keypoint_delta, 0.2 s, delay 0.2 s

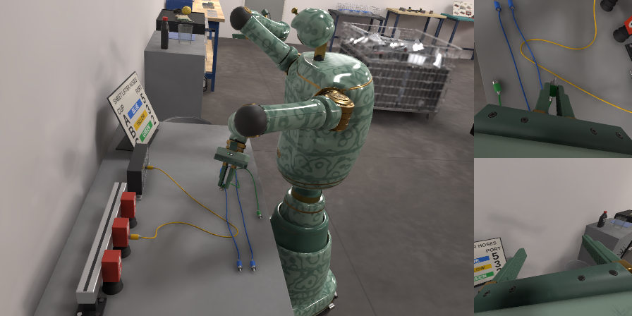R 53 352 1919, -87 16 46, 41 -25 88, 110. L 28 719 1115, -21 85 -48, -92 0 40, 14. Base. Camera 813, 5 48 88, 99 -10 0

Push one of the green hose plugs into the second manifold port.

R500500500 L449496523483500522451500522 B500500500
